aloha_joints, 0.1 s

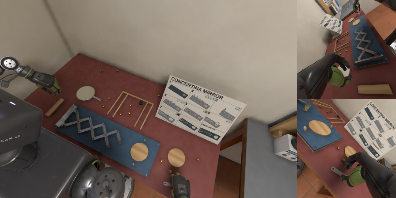R joints 78 138 -117 128 109 -25 -51, 161 -448 45, 3 1 -100, 96 28 4, 24, tips 15 28 124, 24 66 125, 6 66 125, -10 40 66, -22 39 60. L joints 87 103 -89 121 121 -67 -60, 291 359 160, 1 0 -100, -34 94 0, 22, tips 15 -29 124, 24 -65 125, 6 -66 125, -10 -40 66, -22 -39 60. Torso joints 455. Base. Camera 77 -300 838, 52 18 -84, 41 -91 6
[1.523, 1.806, -1.559, 2.114, 2.112, -1.161, -1.045, 0.22, 0.015, -0.029, 0.124, 0.024, -0.065, 0.125, 0.006, -0.066, 0.125, -0.010, -0.040, 0.066, -0.022, -0.039, 0.060, 1.370, 2.404, -2.048, 2.240, 1.904, -0.435, -0.888, 0.25, 0.015, 0.028, 0.124, 0.024, 0.066, 0.125, 0.006, 0.066, 0.125, -0.010, 0.040, 0.066, -0.022, 0.039, 0.060, 0.455, 0.000, 0.000, 0.000]

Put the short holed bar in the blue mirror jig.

[1.522, 1.807, -1.558, 2.118, 2.108, -1.154, -1.035, 0.22, 0.015, -0.028, 0.124, 0.024, -0.065, 0.125, 0.006, -0.066, 0.125, -0.010, -0.040, 0.066, -0.021, -0.039, 0.060, 1.370, 2.404, -2.048, 2.240, 1.904, -0.435, -0.889, 0.25, 0.015, 0.028, 0.124, 0.024, 0.066, 0.125, 0.006, 0.066, 0.126, -0.010, 0.040, 0.066, -0.021, 0.038, 0.060, 0.455, 0.000, 0.000, 0.000]
